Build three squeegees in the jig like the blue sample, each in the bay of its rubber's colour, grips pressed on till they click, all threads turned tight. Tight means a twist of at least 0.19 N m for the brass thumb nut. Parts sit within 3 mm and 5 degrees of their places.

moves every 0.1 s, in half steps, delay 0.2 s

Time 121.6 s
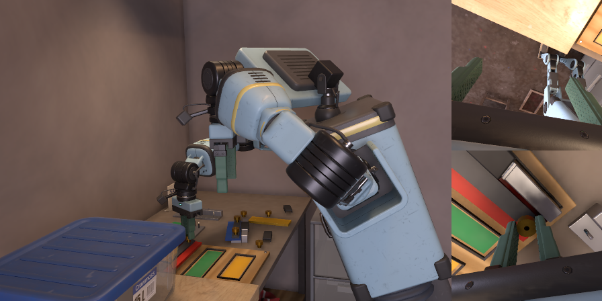C510 R466636605501600501456500590023e514561662 L498560480500600500516500599110e536542425

R500500500500612500500
R500498500500614500500e500488496
R500498500500616500500
R498498500500614500500
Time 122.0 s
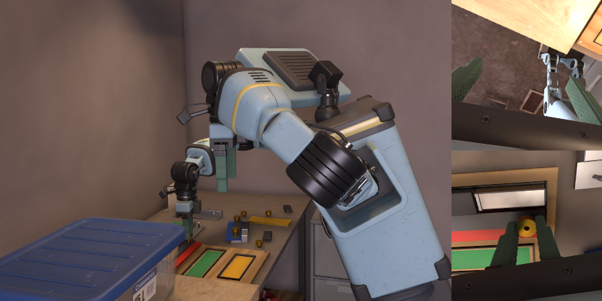C510 R466636605501600500537500593023e514559662 L498560480500600500516500599110e536541425

R498500500500614500500
R498498500500614500500e500488498
R498498500500614500500
R498498500500606500500
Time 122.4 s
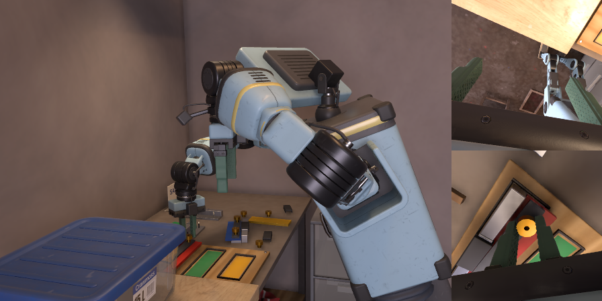C510 R466636605501600500594499534023e514558661 L498560480500600500516500599110e537541425

R498498500500568500500
hold
hold
hold
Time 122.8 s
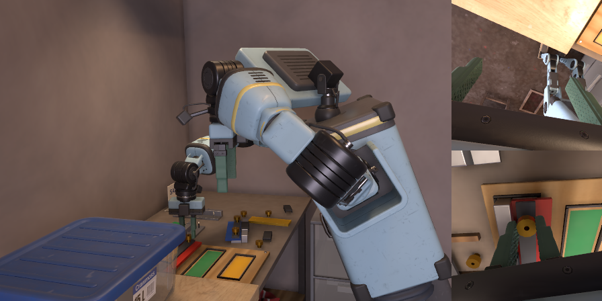C510 R466636605501600500599499483023e514557661 L498560480500600500516500599110e536541425

R498498500500500502510
hold
R500500500
R502502500
R502500500500474500500
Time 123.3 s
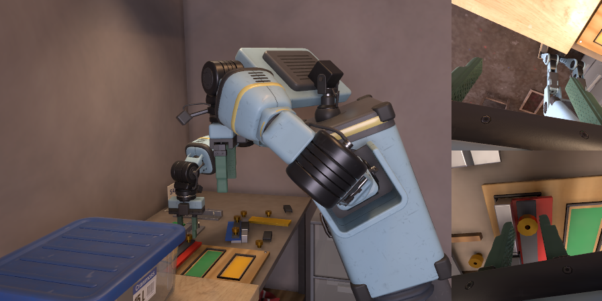C510 R465636605500600500598500483033e514556661 L498560480500600500516500599110e536541425

R500498500500430500500
R500498500500398500500
R500500500500388500500e500504500
R500502500500384500500
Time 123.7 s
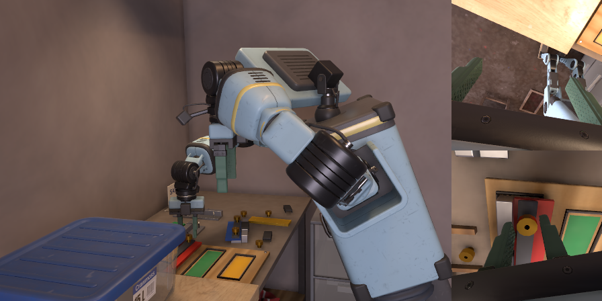C510 R465636605500600500599500516033e514558662 L498560480500600500516500599110e536541425

R500500500500384500500
R502502500502386500500
R500498500500386502500
R500500500500384500500
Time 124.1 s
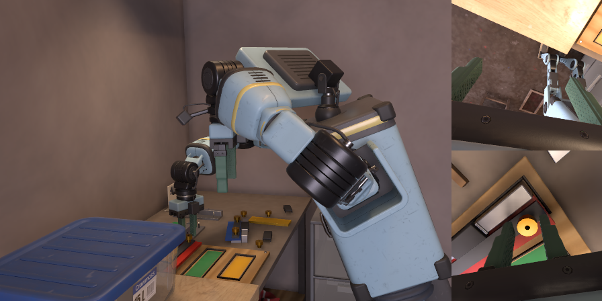C510 R465636605501600500553500585033e514559662 L498560480500600500516500599110e537541425

R500500500500386500500e500502500
R500500500500386500500
R500500500500386500500
R500502500500384500500
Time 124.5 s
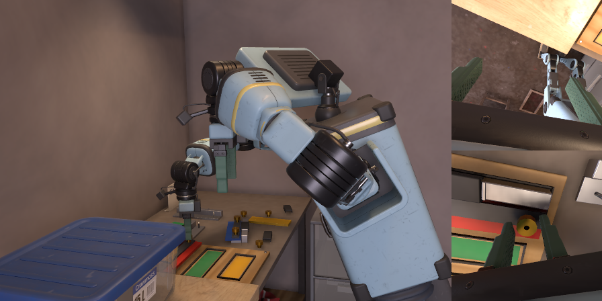C510 R466636605501600500472500596033e514560662 L498560480500600500516500599110e537541425

R500500500500386500500
R500500500500388500500e500500502
R500500500500386500500
R500500500500386500500
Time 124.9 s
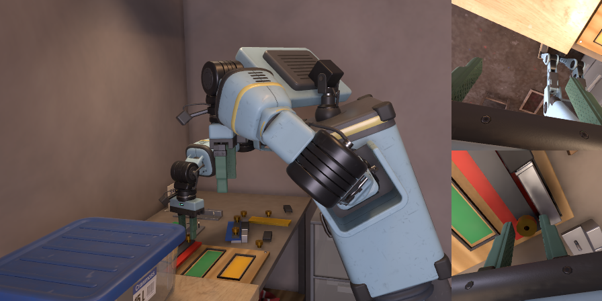C510 R465635605501600500409500543033e514562662 L498560480500600500516500599110e537541425

R500498500500386500500
R500502502500386500500e502502502
R500500500500386500500
R500500500500386500500
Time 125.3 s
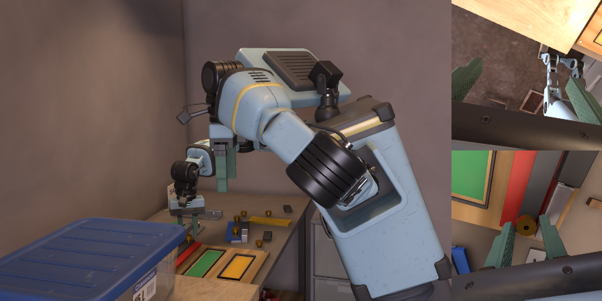C510 R466636605500600501408501461033e514563663 L498560480500600500516500599110e536541425

R502502500500386500500
R500500500500386500500
R500500500500386500500e500498500
R500500500500386500500
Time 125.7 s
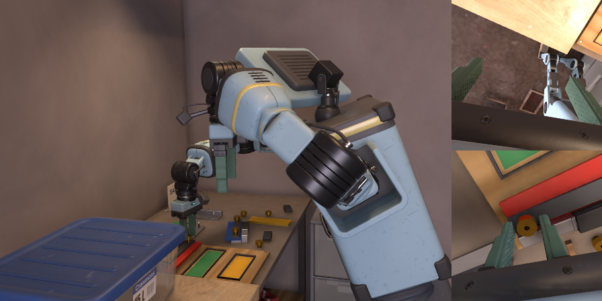C510 R466636605500600500469500405033e515564663 L498560480500600500516500599110e536541425

R500498500500386500500
R500500500500410500500
R500502500500456500500
R500502500500488500484
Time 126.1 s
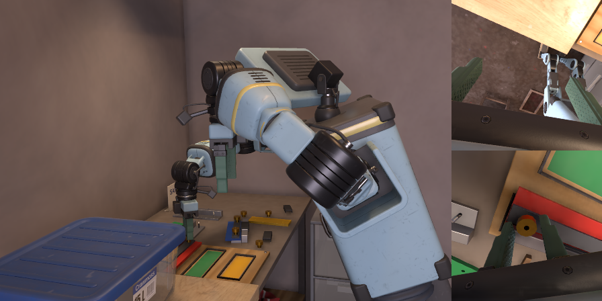C510 R466635605500600500548500412033e515564663 L498560480500600500516500599110e536541425

hold
hold
hold
R500500500500526500500
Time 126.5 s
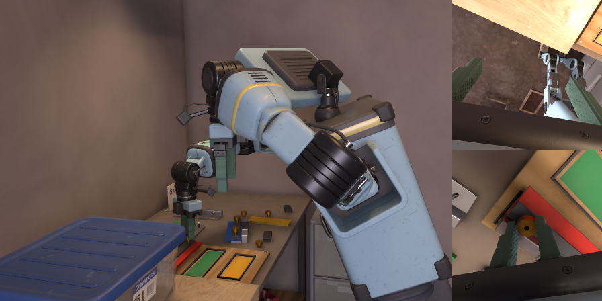C510 R466636605500600500558500419023e515565664 L498560480500600500516500599110e536541425

R500500500500570500500
R500500500500602500500e498492496
R500500500500612500500
R498500500500616500500
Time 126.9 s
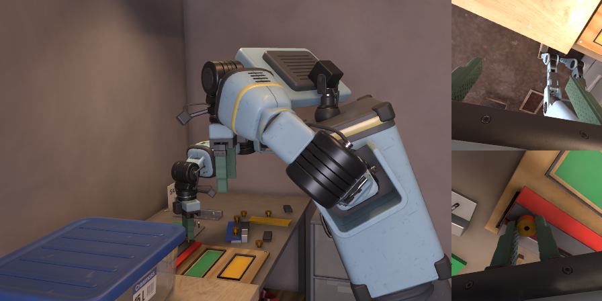C510 R466636605500600500537500407023e515565664 L498560480500600500516500599110e536541425

R498500500500614500500
R500500500500612500500e498494498
R500500500500614500500
R500500500500614500500
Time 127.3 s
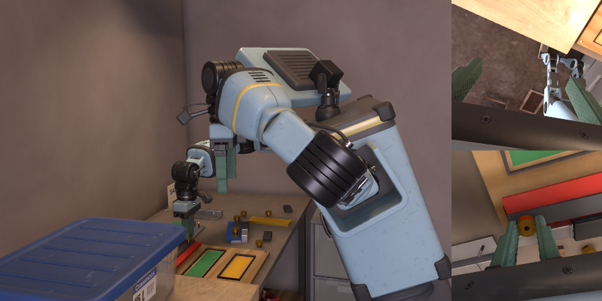C510 R466636605500600500447500415023e515563663 L498560480500600500516500599110e537541425

R500500500500614500500
R500500500500616500500e500492498
R500500500500616500500
R500500500500614500500
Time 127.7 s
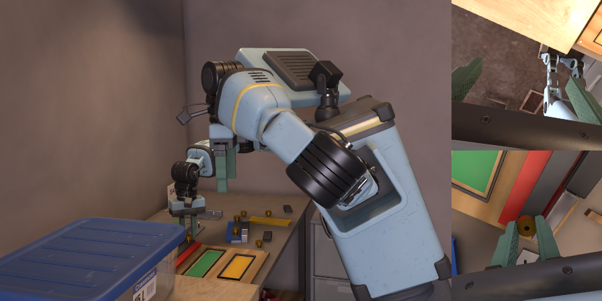C510 R466636605500600501401500484023e514562662 L498560480500600500516500599110e536541425

R500500500500614500500
R500500500500614500500e500492498
R500500500500614500500
R500500500500614500500
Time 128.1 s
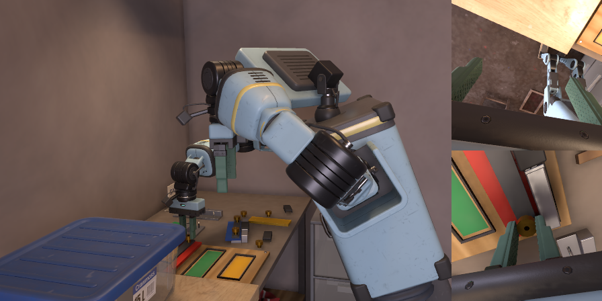C510 R466636605500600501422500563023e514561662 L498560480500600500516500599110e536541425

R500500500500614500500
R500500500500614500500e500488498
R500500500500614500500
R500500500500614500500
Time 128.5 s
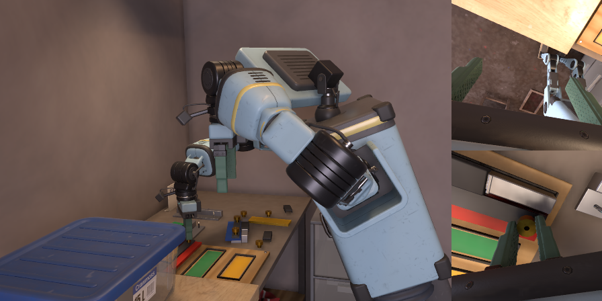C510 R466636605501600500496500600023e514560662 L498560480500600500516500599110e537541425

R500500500500614500500
R500500500500614500500
R500500500500614500500
R500500500500616500500e500490498
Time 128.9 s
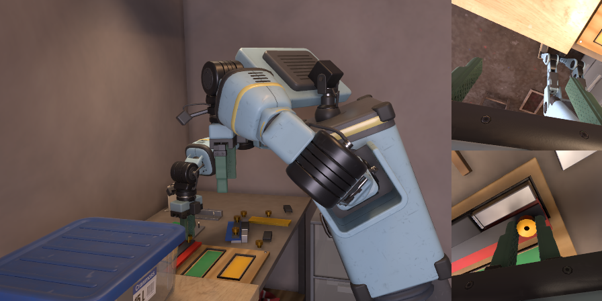C510 R466636605501600500572499570023e514559662 L498560480500600500516500599110e537541425

R500500498500616500500
R498500498500588500500
R498500498500544500500
hold
